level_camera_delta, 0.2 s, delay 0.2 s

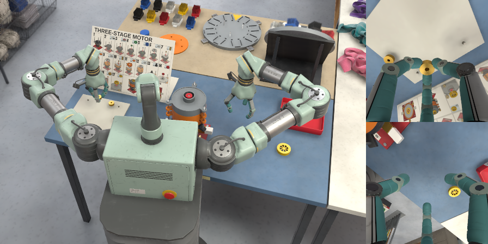R 233 1203 1180, 0 100 0, 100 0 7, 69, tips 0 -42 146, 37 21 147, -37 22 147. L -392 1316 1373, 0 100 1, -91 0 41, 20, tips 0 18 146, 16 -9 146, -16 -9 146. Base. Camera 2211, 0 74 68, 100 0 0

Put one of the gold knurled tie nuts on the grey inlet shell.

R601564477500500499501t500500500i500500500m500500500 L591448453499495500485t500495498i492505496m508505496 B500500500
